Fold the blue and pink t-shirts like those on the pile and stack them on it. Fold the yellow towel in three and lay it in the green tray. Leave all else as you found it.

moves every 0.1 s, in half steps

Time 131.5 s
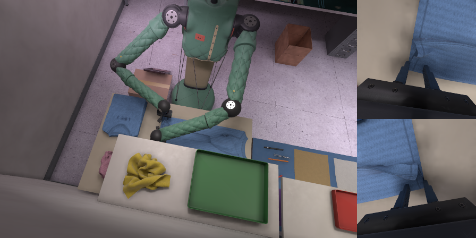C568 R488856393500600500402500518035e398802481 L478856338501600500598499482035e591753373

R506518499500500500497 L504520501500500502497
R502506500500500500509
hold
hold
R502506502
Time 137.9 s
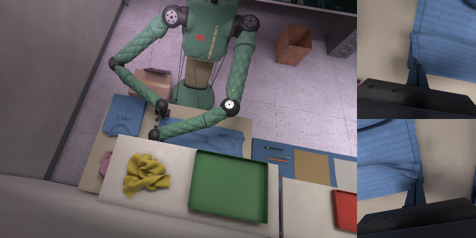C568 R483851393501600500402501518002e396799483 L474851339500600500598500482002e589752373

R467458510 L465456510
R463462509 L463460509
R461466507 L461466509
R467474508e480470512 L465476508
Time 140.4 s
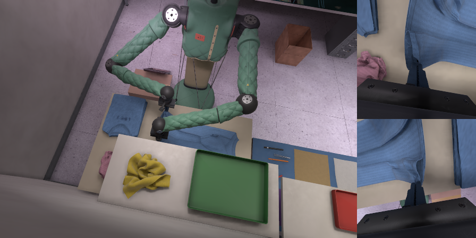C568 R493815392496599490402498519002e395788467 L483815337495599489598503482002e606727368

R563448489497500505500e513436414 L561448489497500505500
R563452489497500505500e519432413 L563454489497500507500
R567454488495500507500e525428410 L565456489497500507500
R569462488497500507500e533428411 L569462488497500507500
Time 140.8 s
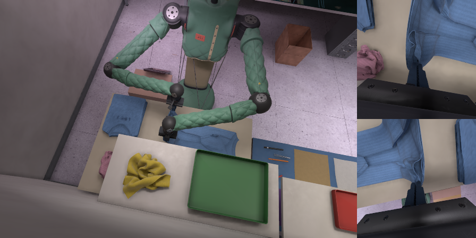C568 R506806389492599487402494519002e400774449 L496806334491599487598506481002e622722367

R573466489497500507500e539426410 L571466488495500505500
R575474489497500507500e544428413 L573474487497500507500
R575480487497500507500e552430416 L575480487497500507500
R578484484499500506500e562436416 L578484484499500506500
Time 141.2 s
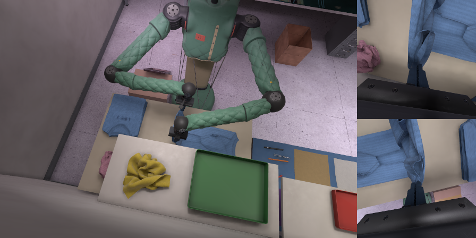C568 R521801386487598484402490519002e409758431 L510801331487598484598510481002e638719368

R579486486499500506500e564444424 L576488485499500506500
R579488486499500506500e572450426 L576488485499500508500
R577488487499500506500e575440430 L577488487499500508500
R577490487499500506500e578454436 L577490487499500506500
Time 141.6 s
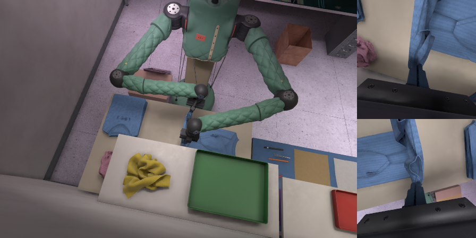C568 R536799383482597484403485519002e423746415 L526799328482597484597515481002e655719371

R578490484499500506500e583452439 L577492487499502506500
R576494485499500506500e582456445 L575494485499502506500
R576492485499500506500e588462448 L576494485501500508500
R575496487499500506500e583476455 L575496485501500506500e561514522
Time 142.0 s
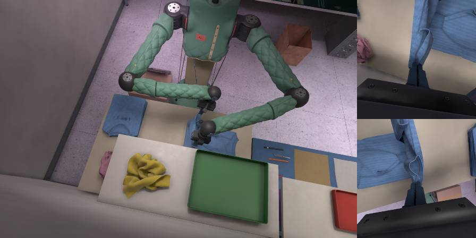C568 R553798379477596484404481519002e441736403 L542798324477596484596520480002e671720376

R575500485501500506500e588464458 L573500487501500506500e557514525
R573504485501500506500e587466462 L569504488499500506500
R569512488501502504500e582490469 L569514488501500506500
R569520488501502504500e579514474 L569518486501500506500
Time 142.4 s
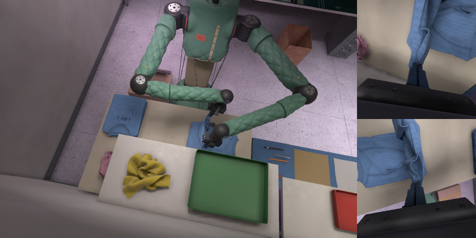C568 R568800376473595485405476520002e459730395 L557800321473595484595524480002e684722382

R569522486499500504500e585524477 L568520484501500504500
R569526488499500506500e584526479 L569526486501500504500
R569528488 L567530488501502506500
R567532488501500504500 L567534488501502506500
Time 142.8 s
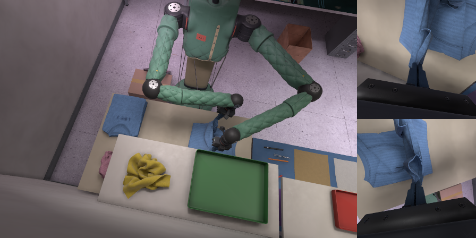C568 R583805373469594485406473520002e476733391 L571805318469594485594528480002e695726389

R565532487501500506500 L565532487499500506500
R563536487501500506500 L561534487501500506500
R561538489503500504500 L559536490503500506500
R559542490505502503500 L557542488505502503500e514528512
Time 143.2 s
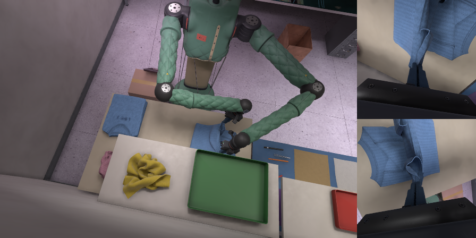C568 R596813369466593487407468520002e492738389 L585813315465593486593532480002e704731395

R555546488505502503500 L555546488505502503500e510526508
R551552489505500503500 L551550489505500503500
R547552490505500503500 L549552491505500503500
R545556492505502503500 L543558492507502505500
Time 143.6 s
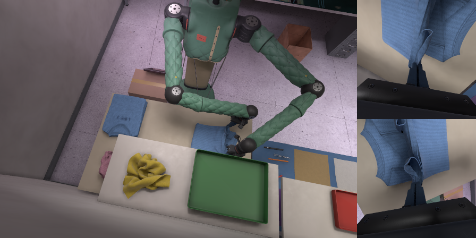C568 R606823367463592491408465519002e505745390 L595823312463592490592534480002e707736398

R543562492505502503500 L543560490507502505500
R537564491509502503500 L537564491509502505500
R531566493513502502500 L532564494513502502500
R527566493515502504500 L526568496514502502500e469544483
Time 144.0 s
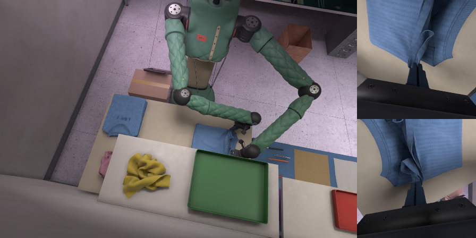C568 R616838364460592498410461519002e518754392 L604838310460592497590539481002e707743399

R524568496515502504500 L524566496514502502500e464546480
R518554497513502502500 L518554499513502502500e466540482
R510540500508502501500 L510540500509502503500
R504518499 L504518499504502501500
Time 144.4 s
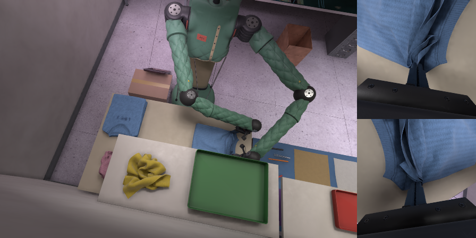C568 R620850363458591508411458516002e527762396 L608850308458591506589542484002e704749397

hold
hold
hold
hold
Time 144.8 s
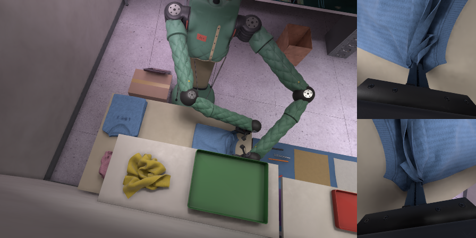C568 R620851363459591508411458516002e527763396 L609851308458591507589542484002e703750397

hold
R498498502 L496498503
R496498503
L494496503
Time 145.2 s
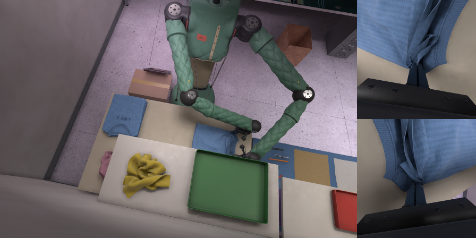C568 R620851363458591508411458516002e527763396 L608851308458591507589542484002e703750397

hold
hold
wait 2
R504496501500500498532 L506496501500500498532
R510496500499500496500 L512496500
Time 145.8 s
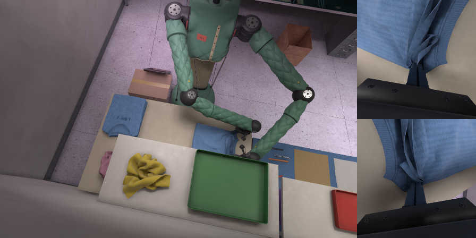C568 R620851363459591508411458516004e527763396 L608851308459591507589542484002e703750397

R520496499499500494500 L520494499499500496500
R526494497499500492500 L524494498499500492500
R526488497496500490500 L526488497496500489500
R524484498494500487500 L526484497494498487500
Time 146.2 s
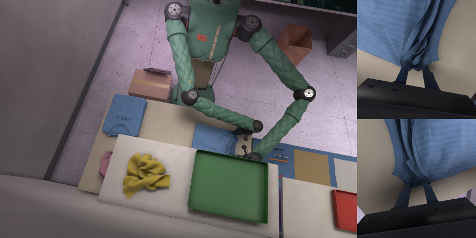C568 R625851362463593507409463517034e529763396 L613851308463593506591537483034e704748397

R520480500494500487500 L522478498494498487500
R516476501494498487500 L518474501494500487500
R513472502494498489500 L513472504494500487500
R511470504494500489500 L511470504494500489500
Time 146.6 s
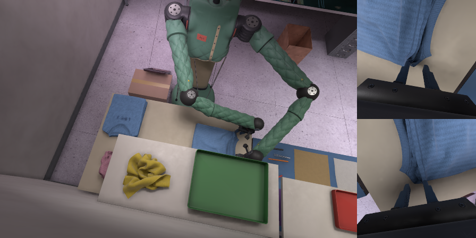C568 R629846362472596502406472517034e526761395 L618846307472596501594528482034e706744398

R509470505494500491500 L507470505496500490500
R505472505496500490500 L507470503496500490500
R503476504497500492500 L503474504
R501482504 L501482506499500494500
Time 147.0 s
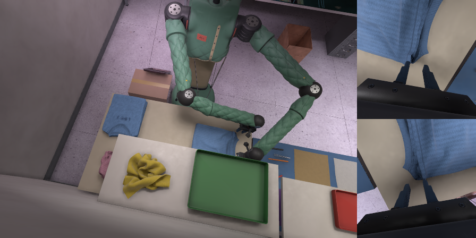C568 R631841362478598499404478518034e523759394 L619841308477597499596522482034e708740399

R501488504 L501488504
Le486500488
hold
hold
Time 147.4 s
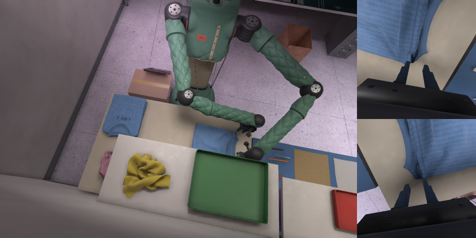C568 R631840362478598499404479518034e523759394 L619840308479598499596521482034e707738398

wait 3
L499496504
hold
R499496504
hold
hold
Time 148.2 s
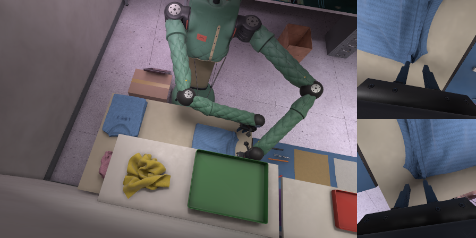C568 R631840363478598499404479518034e522759394 L619840308479598499596521482034e707738398

R481492505499500496516 L483490505498500498516
R463486509499500492500 L465486510497498494500
R439480513498500488500 L444480514498500488500
R426480517498500486500 L432478516498500486500
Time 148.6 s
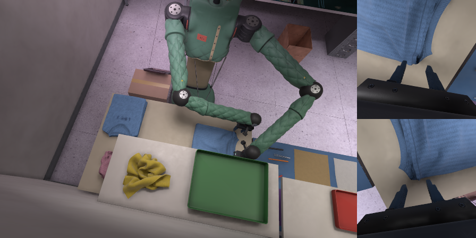C568 R625838364483599498403484518050e512758392 L613839309482598498597517482050e705737396

R416482517498500486500 L422478518497500484500
R416484519497500484500 L422484520497500484500e435492454
R420486518497500484500 L422486518497500484500e429494454
R418490518498500486500 L420490518498500486500e425498454
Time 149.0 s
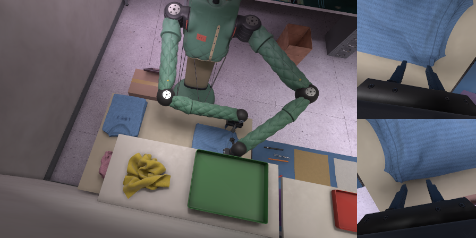C568 R607835367494600496402495518050e488758393 L597835312493600496598506482050e694734388

R418496518500498490500 L418496518498500488500e423506457
R414502519501500494500 L416500519501500492500e426510460
R412504517502500498500 L412502519e422514461
R414506519504500499500 L414504517502500500500
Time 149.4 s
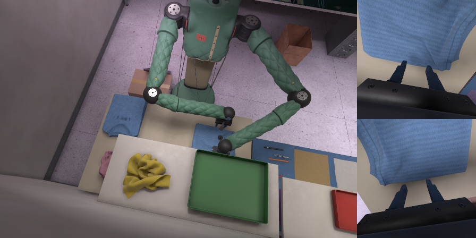C568 R590836371499600495402500518050e469759396 L580836316500600496598500482050e681733381

R416508519504500499500 L412508517502500500500
R418516520504500499500 L416516519504500499500
R418520518 L416518519
R418524516504500499500 L416522519
